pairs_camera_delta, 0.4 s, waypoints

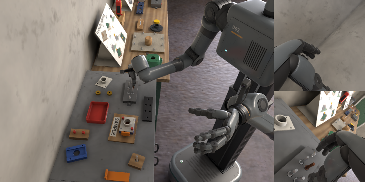R -22 -68 1326, -1 70 72, -18 -71 68, 58, tips 17 10 123, 27 84 125, 6 84 124, -13 40 66. L 165 96 656, -100 1 7, 5 -61 79, 96, tips 17 13 122, 29 -106 123, 6 -107 125, -18 -107 121. Base. Camera 1890, 1 -70 -71

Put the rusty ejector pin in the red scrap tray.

R: position x=+0 y=+2 z=+1 grip=-22 thumb thumb_x=+0 thumb_y=+12 thumb_z=+0 index index_x=-1 index_y=-12 index_z=+0 middle middle_x=+0 middle_y=-13 middle_z=+0 ring ring_x=+0 ring_y=+0 ring_z=-1 | L: position x=+0 y=+1 z=+0 | base forward=+0 left=+0 turn_left=+0.0
